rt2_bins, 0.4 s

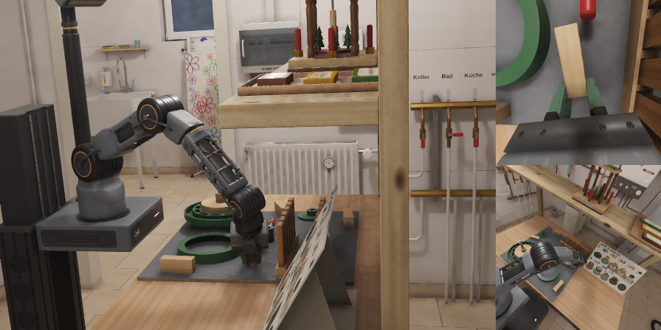R 538 -155 41, -7 42 -90, 99 16 0, 28. Base. Camera 875 -1728 657, -20 95 -22, 98 19 -6

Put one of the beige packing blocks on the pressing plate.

0 128 128 139 128 128 127 208 128 128 128
